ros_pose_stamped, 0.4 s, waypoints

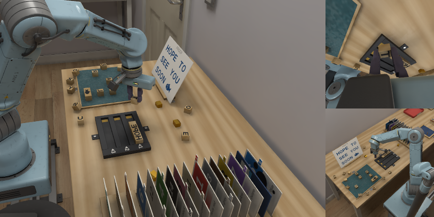R 489 13 69, 0 -1 -100, 78 -62 1, 23. Camera 302 -829 632, 27 77 -58, 95 -30 5
pose: {position: {x: 0.4886, y: 0.0129, z: 0.0694}, orientation: {x: 0.901, y: 0.434, z: 0.000, w: 0.003}}
gripper: {position: 0.0230}

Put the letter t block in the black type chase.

pose: {position: {x: 0.4614, y: -0.0393, z: 0.0534}, orientation: {x: 0.723, y: 0.691, z: -0.001, w: 0.003}}
gripper: {position: 0.0173}
